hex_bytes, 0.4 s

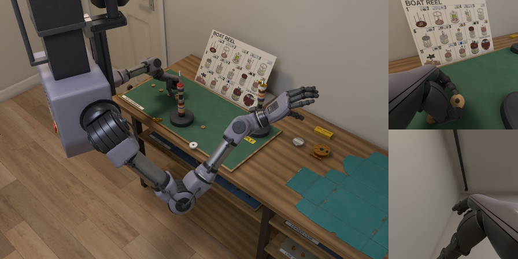R 361 874 1125, 98 18 8, 19 -98 -1, 96, tips 15 -12 123, 26 105 124, 5 106 125, -16 106 122, -40 102 103. L -107 1320 1795, 28 87 -40, -76 -5 -65, 16, tips 14 -21 124, 22 -60 126, 5 -44 65, -12 -41 57, -27 -39 53. Base. Camera 1369, -1 66 75, 100 1 0

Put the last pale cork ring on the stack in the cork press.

800800800800800800000800800800800800800800800800800800800800800800A678C04F17E481B80FFF07FC7E87F47FF81F7F48007F37F67FD7E07EC7FE7F77F2800800800
